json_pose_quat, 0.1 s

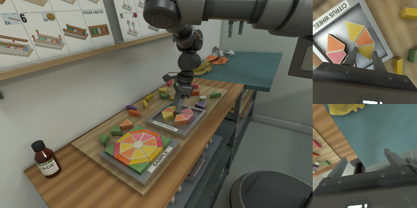R 545 -253 274, 0 0 -100, 0 -100 0, 110. L 456 374 48, 16 25 -96, 85 -53 0, 44. Base. Camera -9 827 420, 71 -52 -47, -63 -77 -10
{"right": {"position": [0.545, -0.253, 0.274], "rotation": [0.000, -1.000, 0.000, 0.000], "gripper": 0.110}, "left": {"position": [0.456, 0.374, 0.048], "rotation": [0.071, -0.865, -0.479, -0.130], "gripper": 0.044}, "base": [0.000, 0.000, 0.000]}

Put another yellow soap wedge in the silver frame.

{"right": {"position": [0.546, -0.253, 0.274]}, "left": {"position": [0.456, 0.374, 0.047], "rotation": [0.071, -0.865, -0.479, -0.128], "gripper": 0.059}}
